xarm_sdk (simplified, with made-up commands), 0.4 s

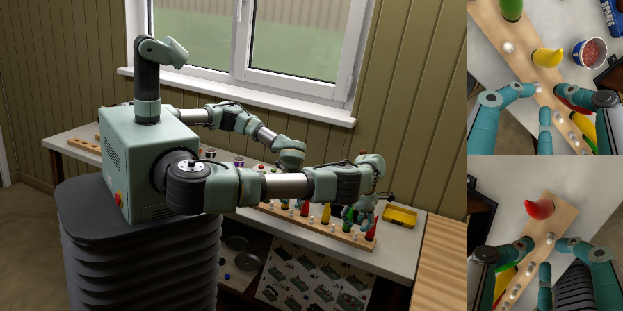R 690 -182 85, 18 10 -98, -86 -47 -20, 32, tips 0 -24 147, 20 12 146, -20 12 146. L 576 27 85, 29 16 -94, 83 45 33, 32, tips 0 25 146, 20 -12 147, -21 -12 146. Base. Camera -265 -881 809, 48 77 -42, 86 -50 7
right.set_servo_cartesian([690.2, -182.2, 85.2, -168.3, 0.2, -61.6])
right.set_gripper_position(189)
right.move_thumb(0.0, -24.4, 146.5)
right.move_index(20.3, 11.7, 146.2)
right.move_middle(-20.5, 11.9, 146.0)
left.set_servo_cartesian([576.2, 26.8, 85.1, 160.6, 0.0, 118.4])
left.set_gripper_position(193)
left.move_thumb(0.0, 24.7, 146.3)
left.move_index(20.3, -11.9, 146.7)
left.move_middle(-20.8, -11.9, 146.4)
base.move(0.0, 0.0, 0.0)

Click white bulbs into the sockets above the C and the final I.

right.set_servo_cartesian([691.7, -183.0, 79.1, -168.1, 0.1, -61.1])
right.set_gripper_position(200)
right.move_thumb(0.0, -24.8, 146.7)
right.move_index(21.3, 12.4, 146.4)
right.move_middle(-21.5, 12.6, 146.3)
left.set_servo_cartesian([575.4, 26.9, 79.1, 160.3, 0.2, 118.9])
left.set_gripper_position(203)
left.move_thumb(0.0, 25.2, 146.4)
left.move_index(21.3, -12.5, 147.0)
left.move_middle(-21.7, -12.6, 146.9)
base.move(0.0, 0.1, 0.0)
